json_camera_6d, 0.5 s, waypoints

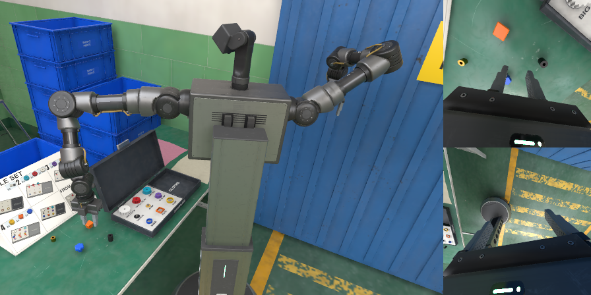R 532 -179 1496, -8 87 49, 100 6 6, 110. L -560 320 1257, -8 87 49, 99 14 -8, 38. Base. Camera 1845, 8 -86 -50
{"right": {"position": [0.532, -0.179, 1.496], "rotation": [-0.020, -0.497, 0.867, 0.996, 0.063, 0.059], "gripper": 0.110}, "left": {"position": [-0.560, 0.320, 1.257], "rotation": [0.140, -0.482, 0.865, 0.987, 0.135, -0.085], "gripper": 0.038}, "base": [0.000, 0.000, 0.000]}

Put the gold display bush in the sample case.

{"right": {"position": [0.532, -0.179, 1.497], "rotation": [-0.020, -0.497, 0.868, 0.996, 0.063, 0.058], "gripper": 0.110}, "left": {"position": [-0.660, 0.338, 1.235], "rotation": [0.188, -0.470, 0.862, 0.979, 0.162, -0.125], "gripper": 0.038}, "base": [0.000, 0.000, -0.001]}
